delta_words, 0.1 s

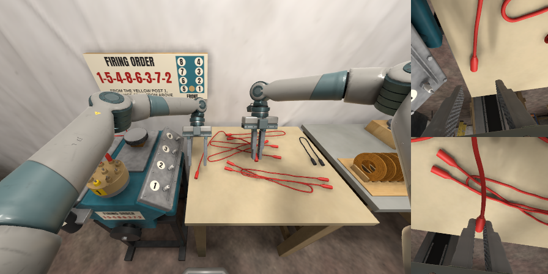R 214 443 397, 0 89 -46, 100 0 1, 14. L -36 497 403, 1 72 -69, 100 0 1, 56. Base. Head 0 40. Camera 574, 0 65 76, 100 0 0

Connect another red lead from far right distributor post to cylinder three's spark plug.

R right 0 close 14 L right 1 down 5 near 1 tipnear 1 B500500500 E500500
